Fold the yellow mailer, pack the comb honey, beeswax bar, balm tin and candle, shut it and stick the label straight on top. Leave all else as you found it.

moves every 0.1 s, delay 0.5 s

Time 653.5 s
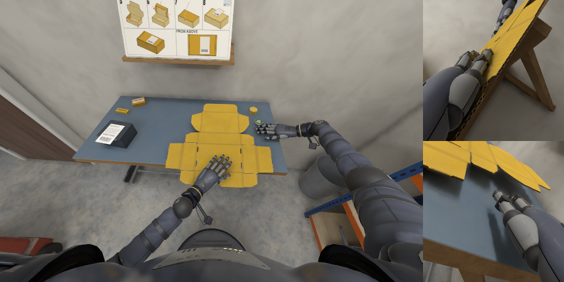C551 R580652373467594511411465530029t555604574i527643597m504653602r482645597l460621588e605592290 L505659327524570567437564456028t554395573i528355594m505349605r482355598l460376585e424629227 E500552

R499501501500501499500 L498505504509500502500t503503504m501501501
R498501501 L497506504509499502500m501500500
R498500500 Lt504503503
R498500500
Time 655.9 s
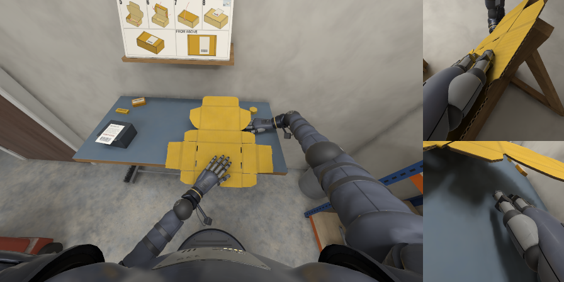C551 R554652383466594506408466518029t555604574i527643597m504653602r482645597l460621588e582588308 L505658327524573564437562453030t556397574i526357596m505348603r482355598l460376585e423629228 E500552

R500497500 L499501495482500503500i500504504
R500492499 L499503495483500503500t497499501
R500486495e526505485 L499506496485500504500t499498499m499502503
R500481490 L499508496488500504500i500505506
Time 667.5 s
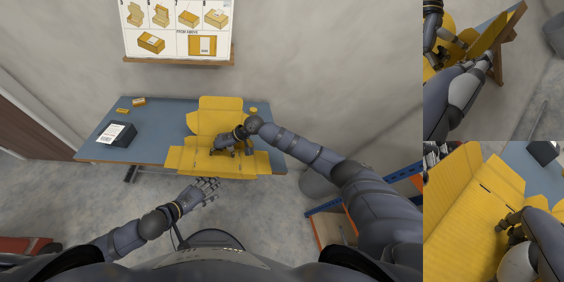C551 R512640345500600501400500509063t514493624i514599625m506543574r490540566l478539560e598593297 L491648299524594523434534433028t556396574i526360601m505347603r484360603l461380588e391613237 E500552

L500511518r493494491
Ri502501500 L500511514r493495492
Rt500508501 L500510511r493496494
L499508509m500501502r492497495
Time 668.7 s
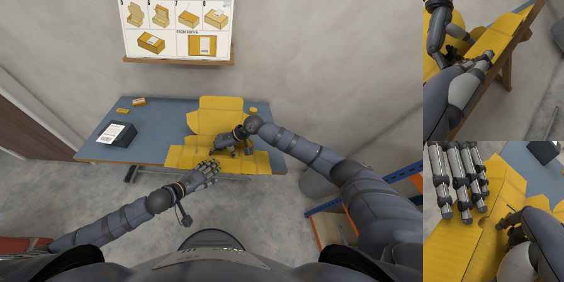C551 R512640345500600502400500509063t515494624i515600625m506543574r490540566l478539560e598593297 L492650313526593527433537436029t556396574i526360601m506346601r483350591l460377585e393615247 E500552

Lm496501501r496503501l500500499
Ri502496502 Lm496504504r498503503
Rt501511502 Lm496505505r499504504
Rt501512502i502496501 Lm496502501r499503505l500500501
Ri502496501 Lm495501499r500503505l500500501
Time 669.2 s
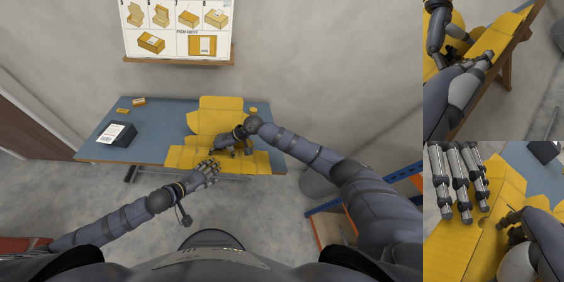C551 R512640345500600502400500509063t515494624i515600624m506543574r490540566l478539560e598593297 L492650313526593527433537436029t556396574i526359601m506345601r479350588l460377585e393615247 E500552

Ri502495501 Li500501500m495500499r500503506
Rt501513502 Li500497496m495500498r501504506
L498507504m494500498r501504506
Ri502494501 L498501499m494500498r501504506
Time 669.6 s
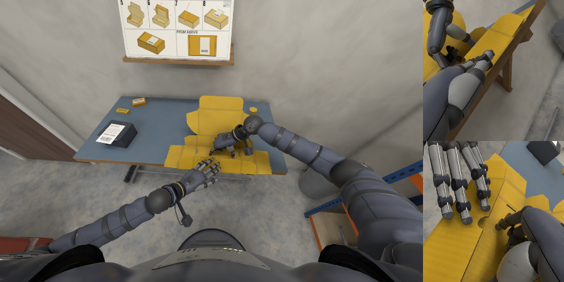C551 R512640345500600502400500509063t515494624i515600625m506543574r490540566l478539560e598593297 L492650313526593527433538436028t556396574i526359601m506348604r479352590l460377585e393614247 E500552

L498494492m494500497r502505506
L498491485i501497496m496499495r502504505e495497495
Ri501493502 L497490481m499498495r501503504
Rt500514502 L491494479498502501500i500501500m503499500
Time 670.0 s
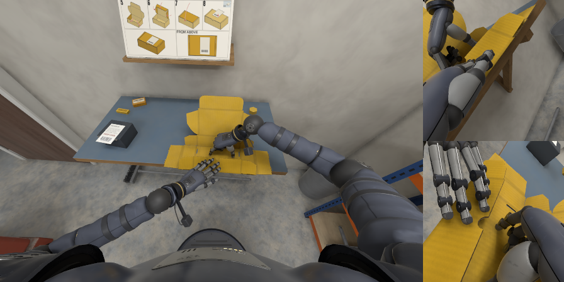C551 R512640345500600502400500509063t515494624i515600625m506543574r490540566l478539560e598593297 L492650313526593527433538436028t556396574i526360601m506348604r480352592l460377585e393614247 E500552

L482498480498505500500i500497496m504501503r500503504
Ri501492502 L472496486499506500500r500503504
L465492492499506500500m502500500r500499499
L463490496499506500500r500497497
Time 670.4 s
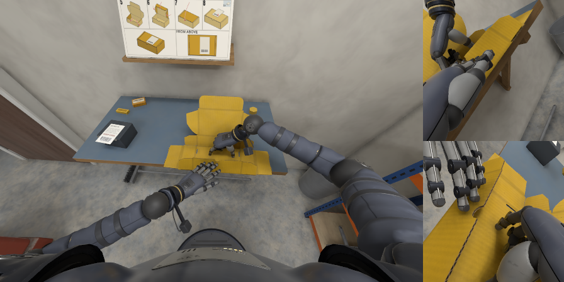C551 R511640345500600501400500509063t516494624i515600625m506543574r490540566l478539560e598593297 L491644304525594525433535434028t556396574i526359601m500346599r483356598l460377585e390613244 E500552

Rt500515502 L464491497499505500500i500501500m500499499
Ri501492502 L477495499499503500500i501497496
Ri501491501 L492500501
hold
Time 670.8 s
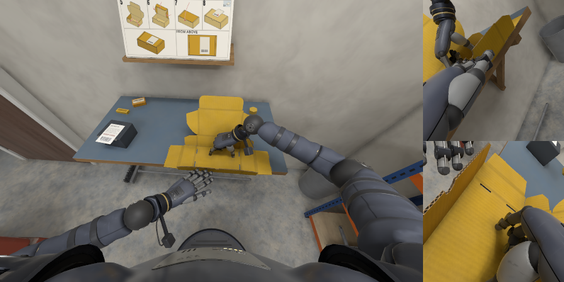C551 R512640345500600501400500509063t515494624i515600625m506543574r490540566l478539560e598593297 L480642298526594522428534440028t556396574i526359601m504348603r483358601l460377585e377598241 E500552

L500501503
hold
Rt499516502 Lt509506503i498501501m500506506r500501501
Ri500490502 Lt522529519i494512511m499540523r500520515l500504504
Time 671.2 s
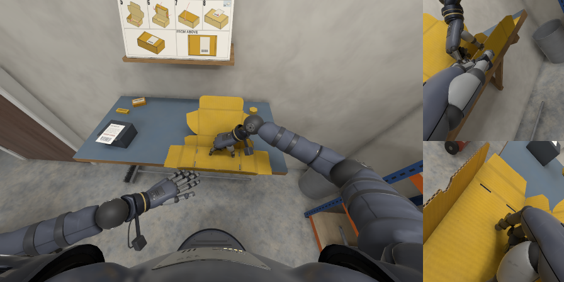C551 R512640345500600501400500509063t515494624i515599625m506543574r490540566l478539560e598593297 L470639296528594520425534443028t556396574i527360601m504347601r483355598l460377585e368583241 E500552

Ri501490502 Lt516559537i491525519m500588512r504570520l505538519
Ri501489502 Lt484583545i491527517m502596474r507597486l515574504
Lt446586532i495522511m503564454r506577451l517574471
Ri501489503 Lt449558514r504534455l506544459
Rt499517502i501488503 Lt465527501l505512472
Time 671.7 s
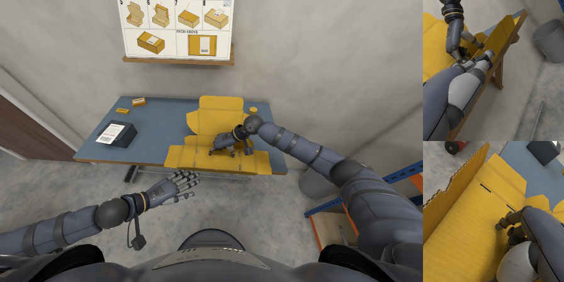C551 R512640345500600501400500509063t515493624i515600625m506543574r490540566l478539560e598593297 L470639296527594520425534443029t560400576i525361602m504351606r483356599l460377585e368583241 E500552

Lt486513497m500501494r500501493l504500492
Lt492506498m500500495r500500495l502499496
Lr500499496
hold
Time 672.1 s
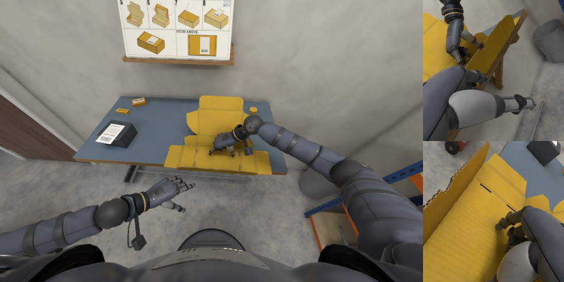C551 R511640345500600501400500509063t515493624i515599625m506543574r490540566l478539560e598593297 L470639296527594520425534443059t531500626i516396624m506456581r490460574l475461571e368583241 E500552

Rt499518502
Ri501488502
hold
L498499505t500494501i499503500
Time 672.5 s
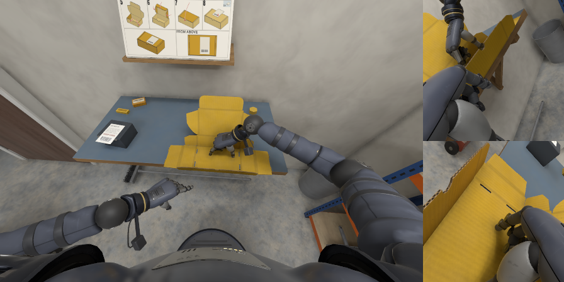C551 R511640345500600501400500509063t515493624i515599625m506543574r490540566l478539560e598593297 L470639296527594520425534443069t515512623i516399625m506456574r490460566l479461560e368583241 E500552

L492491512498498499500t500486503i499509502m500500499r500500499l500500498
Ri502487501 L487484518496496498500t500494501i500502500m500501500r501500500l500500499
Rt500519502 L486482520496496498500t500489502i500506501m500500499r500500499l500500499
L485481522495495498500t500504499i500490498
L483476529492492497500t500499500i500495499m500499500r499500500
L483474536489489496500t500490501i500505501m500500498r500500498l501500499
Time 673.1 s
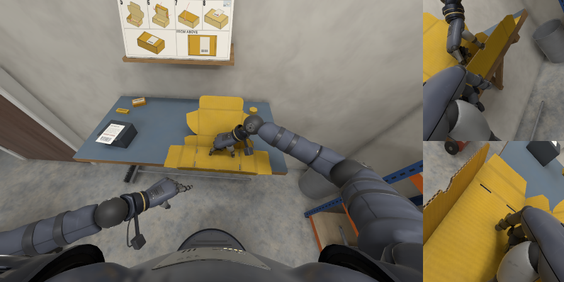C551 R511640345500600501400500509063t515493624i515599625m506543574r490540566l478539560e598593297 L468638298528594520426534442060t515505625i515405627m506456574r490460566l479461560e367580242 E500552

Ri501486503 L487478540488488495500t501476501i501520502m500500497r500500497l501499497
Rt499520503 L492483543488488495500
Ri501485503 L496489546488487495500t500514498i500486497m500500503r500500503l500500502
L498494548488487495500t499503498i499490498r500500502l500500502
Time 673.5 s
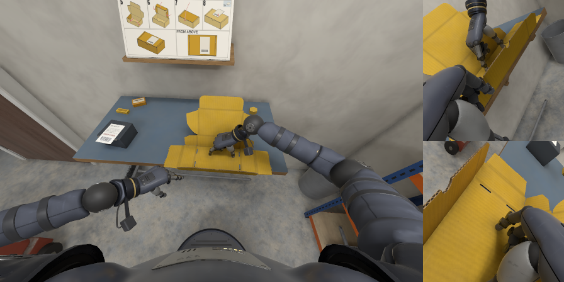C551 R511640345500600501400500509064t515493624i515599624m506543574r490540566l478539560e598593297 L461628307530594514433531432057t515502625i515405627m506456573r490460565l478461559e364570246 E500552

L499500551488488495500t499509498i499489496m500500503r500500502
Rt500511502i501491502 L500504553488488495500t499509499i499489497r500500501l500500501
Rt500509502m500500499r500500498l501500498 L502509553489487496500t500515499i500486497
Rt500512502i500487502m500500497r500500497l501500497 L505514550489487496500
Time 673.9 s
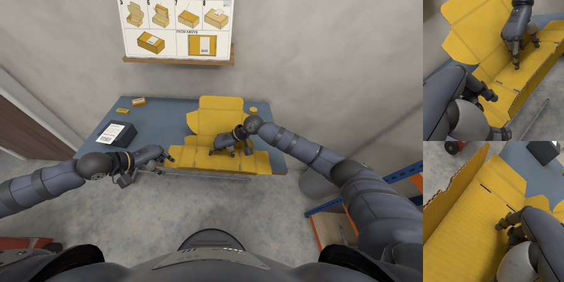C551 R511640345500600501400499509063t515493624i515599625m506543574r490540566l478539560e598593297 L457619327536593502452520415039t516491626i516417629m506456573r490460564l479461558e365572254 E500552

Rt500513502r500500497 L511520543488487495500
Rt501515502i501485502m500500497r500500497l501500497 L518523532490489496500e526518527
Rm500500497r500500497 L524522517494492499500
Ri501486502m500500497r500500497l501500498 L524518501497495500500
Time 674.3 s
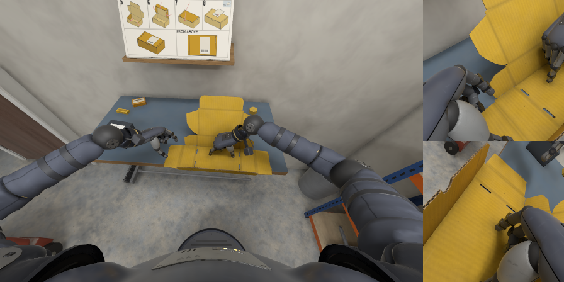C551 R511640344499600501400499509063t515493624i515598625m506543574r490540566l479539560e598593297 L458620346542590494467509406054t515500625i515405626m506456574r490460566l478461559e374585268 E500552

Rt500514503i501487502m500500497r500500497l500500498 L515512485500497500500
Ri501488502m500500497l500500498 L507508474501497500500
Rt500513502m500500497r500501497l500500498 L506504471501497500500
Rt500515502i501487502m500500497l500501498 L511503473501497500500i500501500
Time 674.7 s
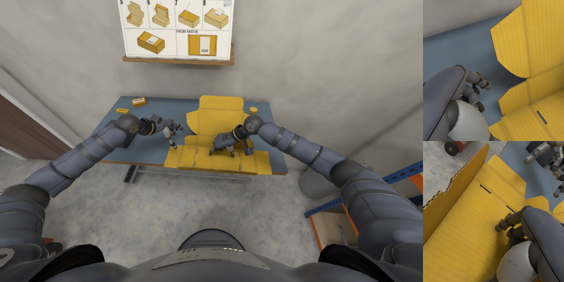C551 R511640344499600501400499509064t515492624i515598626m506543569r490540561l479539556e598593297 L467629359549586488483495401061t515505624i515401625m506456574r490460566l478461559e385593280 E500552

Rt500518503i501484502 L520504483i500502500
Rt500517503m500501498r499501499l500501499 L527503493500499500500i500503500
Rt500516503i501485502r499501499l500501499 L527502499500501500500i501503501
Rm500501499 L519501501500503500500
